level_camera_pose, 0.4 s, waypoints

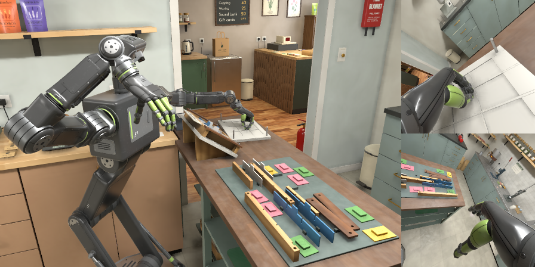R -139 289 839, 0 100 0, 91 0 -41, 96, tips 15 -12 123, 21 106 124, 4 106 125, -13 107 122, -28 104 102. L 259 657 1771, 0 100 1, -97 0 -25, 0, tips 15 -40 124, 22 -51 124, 6 -54 124, -10 -41 63, -21 -40 57. Base. Camera 687, -1 36 93, 100 3 0
R465572460500600500591500459096t500500500i500500500m500500500r500500500l500500500 L565664693500600501403500475000t500500500i500500500m500500500r500500500l500500500 B500500500

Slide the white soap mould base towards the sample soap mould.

R466572459500600500591500459096 L567664684500600500403500476000t501498499i501497501m500501500r499500497l500500498
